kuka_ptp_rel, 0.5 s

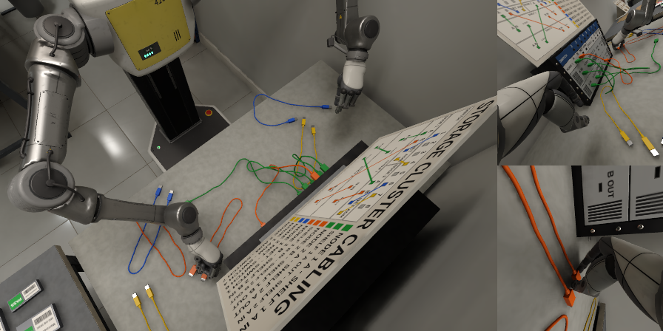R joints 73 53 -118 91 5 -50 74, 737 -336 14, 32 -59 -74, 88 47 0, 8, tips 16 33 134, 17 69 136, 6 47 80, -11 44 71. L joints 95 85 -131 105 21 18 67, 623 349 192, 14 -21 -97, -66 71 -25, 11, tips 15 -31 134, 16 -70 135, 7 -47 80, -11 -43 71. Torso joints 697. Base. Camera 830 -220 941, -29 24 -93, 65 76 -1

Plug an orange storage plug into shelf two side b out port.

R: PTP_REL {A1 -0.15, A2 0.05, A3 0.09, A4 -0.03, A5 -0.34, A6 0.01, A7 0.14}
R: GRIP(0.0)
R: SET_thumb({thumb_x 1.6, thumb_y 14.2, thumb_z -4.5})
R: SET_index({index_x 2.4, index_y -13.5, index_z -5.0})
R: SET_middle({middle_x 0.1, middle_y 0.0, middle_z -2.6})
R: SET_ring({ring_x 0.2, ring_y -0.1, ring_z -1.5})
L: GRIP(11.7)
